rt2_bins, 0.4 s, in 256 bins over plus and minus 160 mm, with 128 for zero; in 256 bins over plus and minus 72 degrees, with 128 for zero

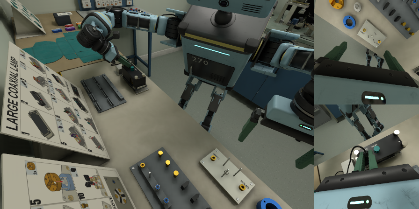R 389 -338 947, -56 45 -70, 62 78 0, 13. L 617 274 1048, 0 0 -100, 0 -100 0, 110. Base. Camera 912 132 1349, -63 -34 -70, -52 85 6

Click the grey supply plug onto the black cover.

0 128 128 130 128 128 128 191 128 128 128 128 128 128 0 128 128 128
